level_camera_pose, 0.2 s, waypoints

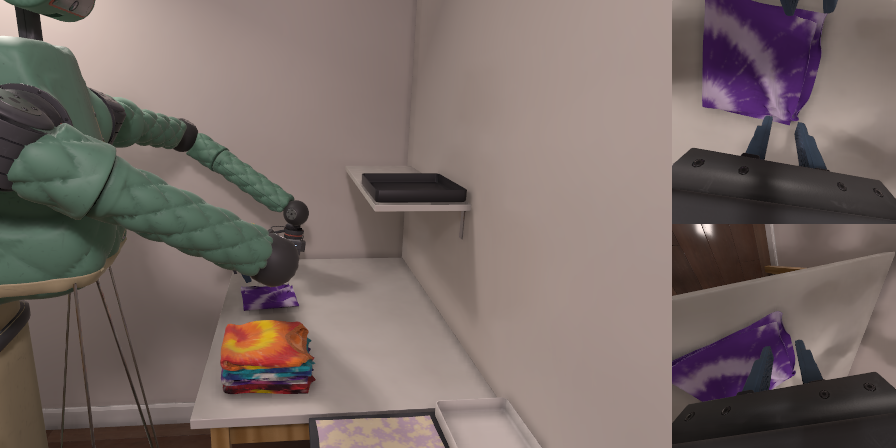R -292 624 1535, 20 87 45, -20 -41 89, 32. L -155 623 1572, -12 99 -11, -20 8 98, 32. Base. Camera 1472, 1 27 96, 100 -2 0
R427656634520587545480459589032 L461656643488599489480508598032 B500500500

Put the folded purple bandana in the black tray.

R428655625531588536479470593032 L463655634495600492481507598032
